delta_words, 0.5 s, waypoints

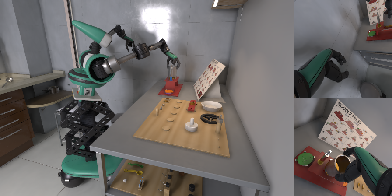R 222 245 1425, 0 100 1, 95 0 -31, 64, tips 15 8 125, 24 87 126, 6 87 125, -10 43 56, -22 42 51. L -160 118 1671, 5 100 3, -89 6 -45, 28, tips 16 -25 124, 24 -68 126, 6 -68 125, -10 -40 66, -22 -39 59. Base. Camera 447, 0 35 94, 100 0 0

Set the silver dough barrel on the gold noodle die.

R right 1 down 10 tipaway 0 close 15t500515499i499492500m500492499r500499500l501500500 L right 0 close 1t500500500i500500500m500500500r500500500l500500500 B500500500
